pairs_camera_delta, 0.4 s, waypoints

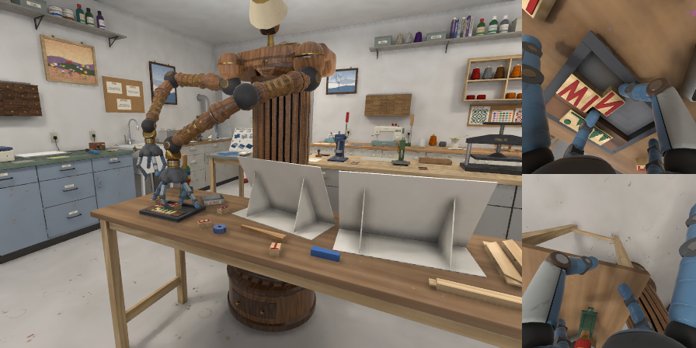R -649 -3 1623, 0 98 20, 86 -10 51, 58, tips 0 -39 179, 147 0 157, 0 39 179, -146 0 157. L -413 142 1298, -2 99 16, 45 -14 88, 58, tips 0 37 178, 136 0 166, 0 -40 179, -136 0 166. Base. Camera 1236, 0 -98 -20

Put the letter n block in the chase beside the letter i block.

R: position x=+0 y=+0 z=+0 rotation rx=+0.2 ry=-0.8 rz=+0.0 grip=+1 thumb thumb_x=+0 thumb_y=-1 thumb_z=+0 index index_x=+0 index_y=+0 index_z=+0 middle middle_x=+0 middle_y=+0 middle_z=+0 ring ring_x=+0 ring_y=+0 ring_z=+0 | L: position x=-3 y=-6 z=-12 rotation rx=-6.7 ry=-0.7 rz=+3.3 grip=+1 thumb thumb_x=+0 thumb_y=+1 thumb_z=+1 index index_x=+4 index_y=+0 index_z=-3 middle middle_x=+0 middle_y=+1 middle_z=+1 ring ring_x=-4 ring_y=+0 ring_z=-3 | base forward=+0 left=+0 turn_left=+0.0
